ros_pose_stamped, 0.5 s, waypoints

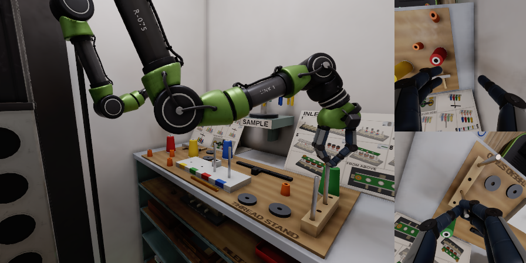R 522 -510 164, 0 0 -100, -61 79 0, 0, tips 0 -3 144, 12 6 146, -12 6 146. L 523 351 219, 8 10 -99, 18 98 12, 66, tips 0 42 146, 12 -41 147, -12 -41 147. Base. Camera -43 -630 327, 63 75 -18, 76 -64 -1
right_pose: {position: {x: 0.5220, y: -0.5100, z: 0.1638}, orientation: {x: -0.322, y: 0.947, z: 0.000, w: 0.001}}
right_gripper: {position: 0.0000}
right_thumb: {thumb_x: 0.0000, thumb_y: -0.0031, thumb_z: 0.1444}
right_index: {index_x: 0.0115, index_y: 0.0064, index_z: 0.1456}
right_middle: {middle_x: -0.0115, middle_y: 0.0059, middle_z: 0.1460}
left_pose: {position: {x: 0.5226, y: 0.3514, z: 0.2193}, orientation: {x: 0.093, y: 0.993, z: 0.055, w: 0.036}}
left_gripper: {position: 0.0661}
left_thumb: {thumb_x: 0.0000, thumb_y: 0.0420, thumb_z: 0.1456}
left_index: {index_x: 0.0115, index_y: -0.0412, index_z: 0.1465}
left_middle: {middle_x: -0.0115, middle_y: -0.0412, middle_z: 0.1465}
base: {forward: 0.0000, left: 0.0000, turn_left: 0.000}

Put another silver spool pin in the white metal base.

right_pose: {position: {x: 0.5011, y: -0.3232, z: 0.1928}, orientation: {x: -0.367, y: 0.930, z: -0.005, w: 0.011}}
right_thumb: {thumb_x: 0.0000, thumb_y: 0.0001, thumb_z: 0.1430}
right_index: {index_x: 0.0115, index_y: 0.0053, index_z: 0.1450}
right_middle: {middle_x: -0.0115, middle_y: 0.0038, middle_z: 0.1451}
left_pose: {position: {x: 0.5224, y: 0.3517, z: 0.2192}, orientation: {x: 0.093, y: 0.994, z: 0.054, w: 0.036}}
left_gripper: {position: 0.0666}
left_thumb: {thumb_x: 0.0000, thumb_y: 0.0426, thumb_z: 0.1457}
left_index: {index_x: 0.0115, index_y: -0.0404, index_z: 0.1468}
left_middle: {middle_x: -0.0115, middle_y: -0.0404, middle_z: 0.1468}
